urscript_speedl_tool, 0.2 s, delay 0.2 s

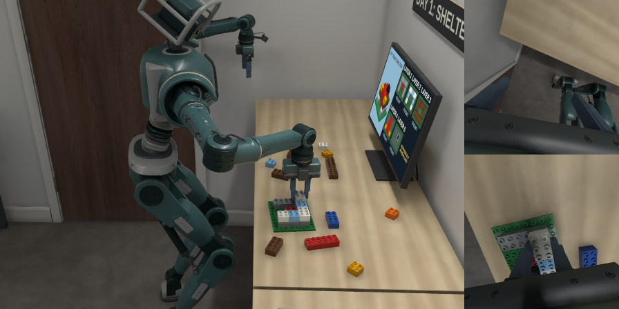R 205 880 1367, 0 100 0, 100 0 5, 31. L 56 732 2143, 1 100 0, 13 0 -99, 110. Base. Camera 934, 0 47 88, 100 1 0

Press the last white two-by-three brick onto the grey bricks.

speedl(in_tool([0.004, 0.001, 0.034, 0.00, 0.00, 0.00]), a=5) # right
rq_move(254) # right
speedl(in_tool([0.000, 0.000, 0.000, 0.00, 0.00, 0.00]), a=5) # left
rq_move(0) # left
set_base([0.000, 0.000, 0.00])
